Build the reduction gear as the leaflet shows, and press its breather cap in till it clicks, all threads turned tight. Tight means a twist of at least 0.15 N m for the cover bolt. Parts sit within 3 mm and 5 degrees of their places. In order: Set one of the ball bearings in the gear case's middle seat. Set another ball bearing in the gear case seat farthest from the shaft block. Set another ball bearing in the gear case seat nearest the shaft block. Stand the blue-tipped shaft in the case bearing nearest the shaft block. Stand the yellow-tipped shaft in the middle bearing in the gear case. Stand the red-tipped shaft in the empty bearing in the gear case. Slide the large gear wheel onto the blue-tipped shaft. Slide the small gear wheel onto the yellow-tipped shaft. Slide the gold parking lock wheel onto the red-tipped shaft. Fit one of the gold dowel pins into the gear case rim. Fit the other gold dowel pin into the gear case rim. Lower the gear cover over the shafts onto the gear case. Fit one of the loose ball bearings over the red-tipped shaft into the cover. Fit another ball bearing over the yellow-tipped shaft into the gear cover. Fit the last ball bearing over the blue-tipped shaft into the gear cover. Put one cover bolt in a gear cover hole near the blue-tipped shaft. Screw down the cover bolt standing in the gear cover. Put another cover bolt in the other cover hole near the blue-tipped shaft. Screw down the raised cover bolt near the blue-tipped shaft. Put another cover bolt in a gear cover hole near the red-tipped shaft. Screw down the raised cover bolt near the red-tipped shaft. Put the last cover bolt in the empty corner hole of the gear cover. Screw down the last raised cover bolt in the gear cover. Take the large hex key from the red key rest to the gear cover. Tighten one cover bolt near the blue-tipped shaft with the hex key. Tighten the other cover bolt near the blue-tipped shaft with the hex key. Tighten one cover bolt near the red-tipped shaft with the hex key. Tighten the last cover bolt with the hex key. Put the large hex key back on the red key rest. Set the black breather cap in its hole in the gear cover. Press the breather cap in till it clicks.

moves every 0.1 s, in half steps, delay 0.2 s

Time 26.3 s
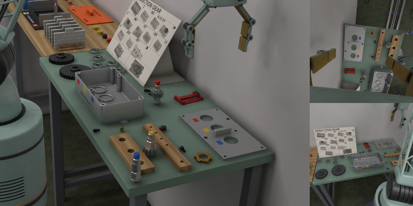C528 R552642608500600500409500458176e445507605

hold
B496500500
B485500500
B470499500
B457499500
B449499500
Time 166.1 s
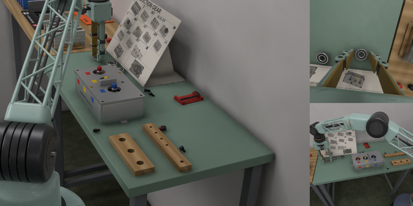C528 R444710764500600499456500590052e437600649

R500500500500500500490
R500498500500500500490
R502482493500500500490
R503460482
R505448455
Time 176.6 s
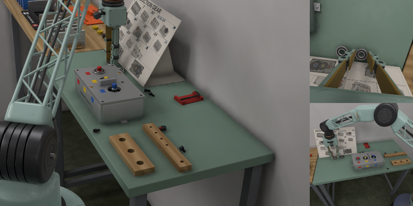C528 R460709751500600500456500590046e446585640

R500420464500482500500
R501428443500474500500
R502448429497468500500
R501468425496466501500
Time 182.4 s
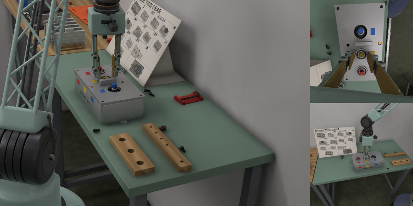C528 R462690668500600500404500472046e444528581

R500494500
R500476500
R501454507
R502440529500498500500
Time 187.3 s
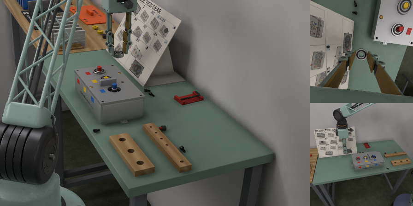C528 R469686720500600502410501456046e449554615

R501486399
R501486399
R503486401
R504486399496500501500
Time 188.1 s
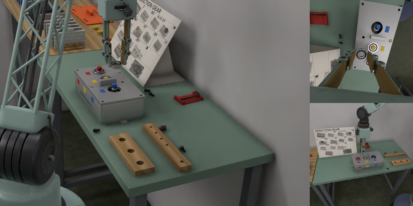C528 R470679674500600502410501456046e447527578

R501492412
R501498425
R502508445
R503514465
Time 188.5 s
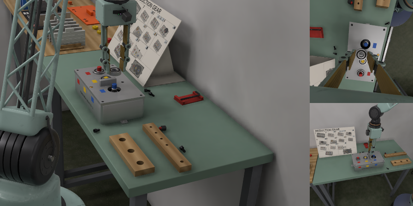C528 R471677654500600502410501456046e445520563

R501518482
R499514493
R500510500
hold
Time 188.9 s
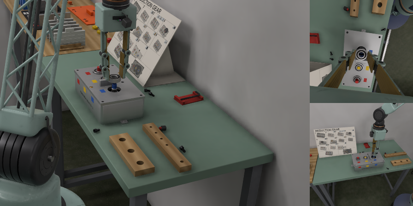C528 R471680649500600500410500456046e446519562

R500500500
hold
hold
hold
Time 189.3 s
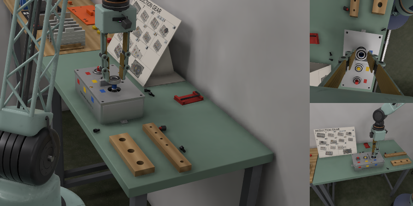C528 R471681649500600500410500456046e446520563

R502504499
R502506499499500498500
R500508500
R500508500
R500510500
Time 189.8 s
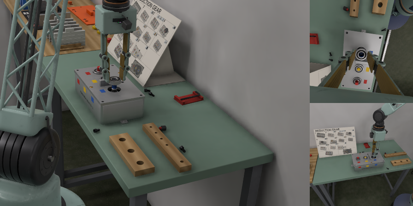C528 R471682649500600500410500456046e446520563

R500510500
R500508500
R500508500
R500508500
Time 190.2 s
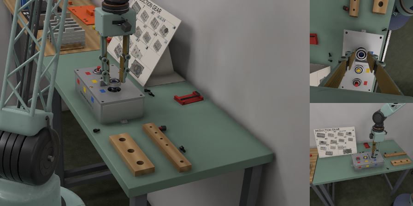C528 R471684649500600499410500456046e446521565

R500510500
R500508500
R500508500
R500508500
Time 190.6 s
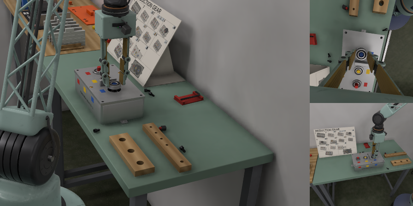C528 R471686649500600499410500456046e447521566

R500510500
R500510500
R500508500
R500508500
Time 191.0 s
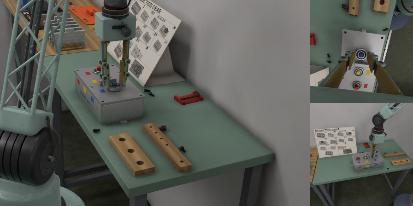C528 R471688649500600500410500456046e447522567

R500510500
R500510500
R500512500
hold
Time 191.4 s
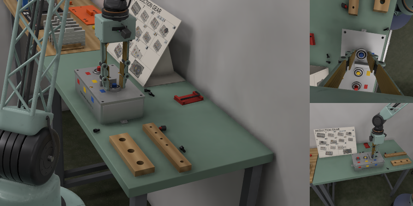C528 R471689649500600500410500456046e447522568

hold
R500500500
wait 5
R500502500
R500504503
R500504500
R499506498
R500506497
R502506499
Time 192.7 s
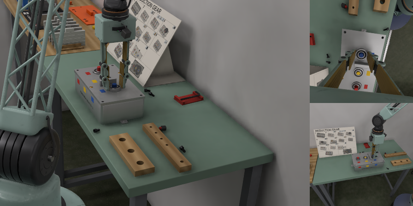C528 R471689649500600499410500456046e447522568

R502508499
R501508502
hold
R500510500
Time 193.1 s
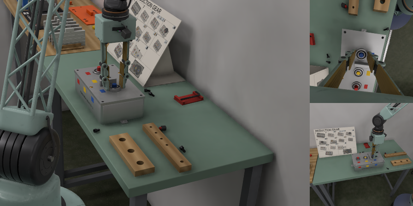C528 R471689649500600500410500456046e447522568

hold
hold
R500512500
R502512499
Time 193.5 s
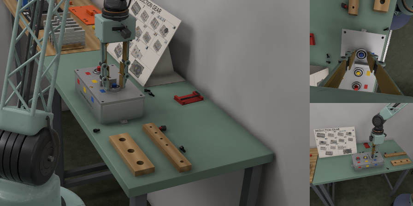C528 R471689649500600500410500456046e447522568

hold
hold
R500512500
hold
hold
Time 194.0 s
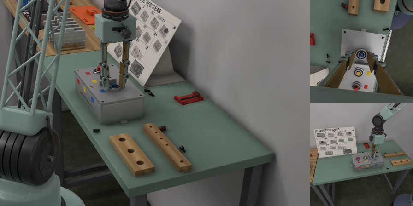C528 R471689649500600500410500456046e447522568

R500500500
R500488500
R500472500
R500462500
R500470500
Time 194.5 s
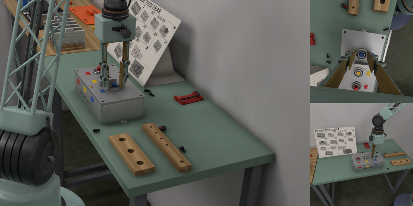C528 R471688649500600499410500456046e447521566

R501480502
R500488500
R500492500
R500496500
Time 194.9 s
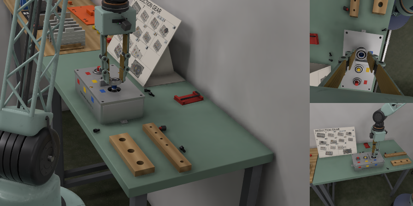C528 R471682649500600500410500456046e446520563

hold
hold
R502502499507500505500
R502504496519500511500
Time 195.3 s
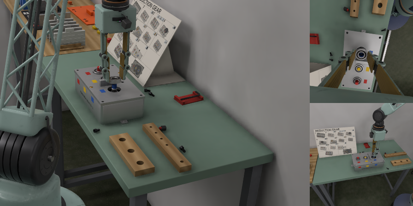C528 R471681649500600500410500456046e446520563

R503506495522500511500
R502506496
R500508500504500502500
R498510501
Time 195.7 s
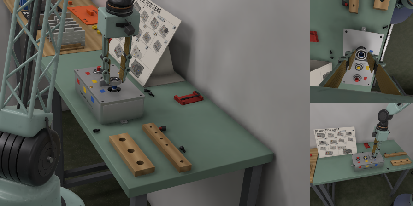C528 R472682648494599511410500456046e448518557

R501508502
R500508500
R500508500
R500510500
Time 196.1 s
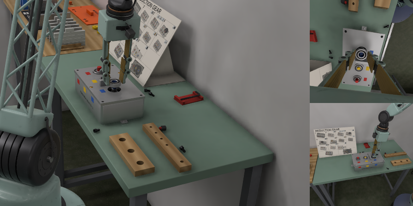C528 R472684648494599511410499456046e448518559

R500510500
R500510500
R500510500
R500510500
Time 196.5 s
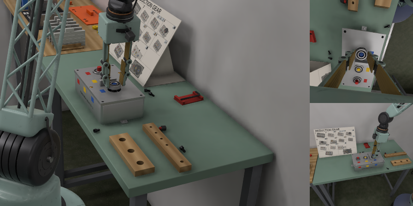C528 R472687648494599511410499456046e449519560

R500508500
R500510500
R500510500
R500508500
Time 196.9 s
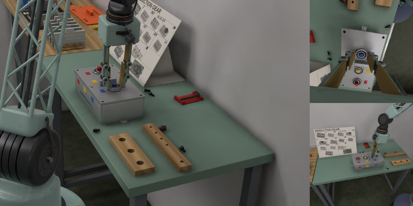C528 R472689648494599511410500456046e449520562

R500508500
R500512500
hold
R500500500500500500500
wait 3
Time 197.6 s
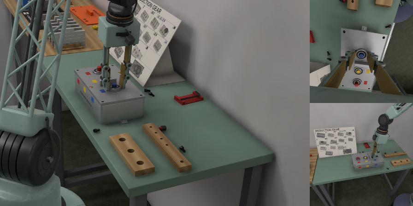C528 R472689648494599512410500456046e449520562

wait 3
R498502501497500500500
R498504504
R498504501499500498500
R499506498
hold
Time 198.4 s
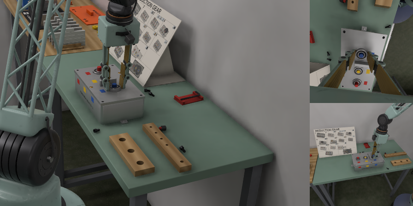C528 R471689648495599510410499456046e449520563

R502508499
hold
R501508502
R500510503
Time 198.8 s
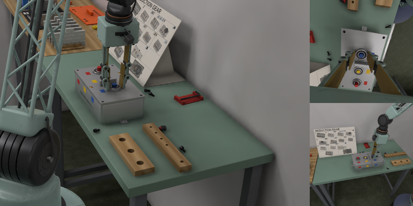C528 R471689648495599511410500456046e449520562

hold
R498510501
R497512500
R500512500
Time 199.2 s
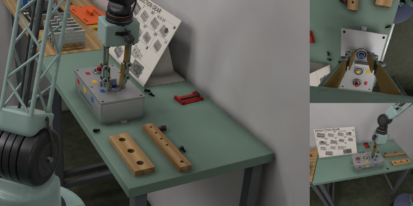C528 R471689648495599510410500456046e449520563

hold
hold
hold
hold
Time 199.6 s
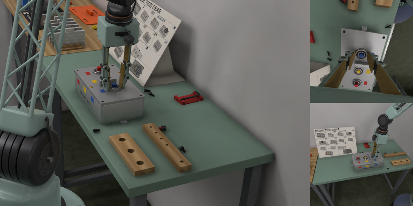C528 R471689648495599511410500456046e449520562

R500500500
R500488500
R500472500
R500464500
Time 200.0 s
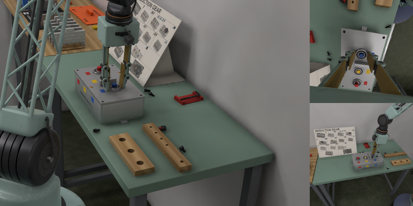C528 R471689648495599510410500456046e449520562

R501470502
R501478502
R500486500
R500494500
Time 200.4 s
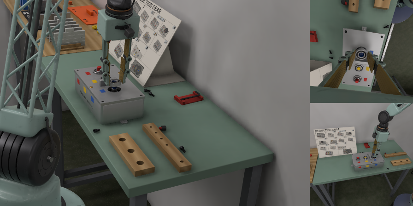C528 R472682648495599510410500456046e447518558

R500498500
hold
hold
R499502498507500505500
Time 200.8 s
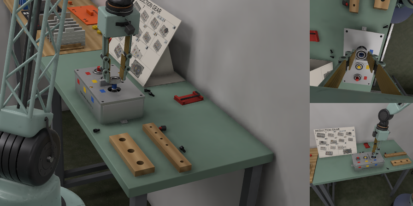C528 R472681648495599510410500456046e447518557

R499504496519500511500
R501504494522502511500
R502506496
R502508499
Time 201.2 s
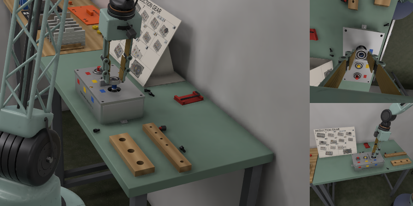C528 R471682648490598518410499456046e448517555

R501510502
R501508502
R500510500
R500510500
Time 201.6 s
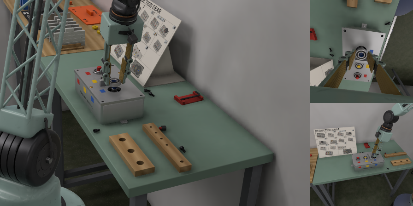C528 R472684648489597521410499456046e449517554

R500510500
R500510500
R500508500
R500508500
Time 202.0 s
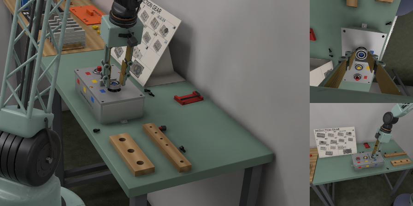C528 R472686648489597521410499456046e450517555

R499510498
R499510498
R500510500
R500510500
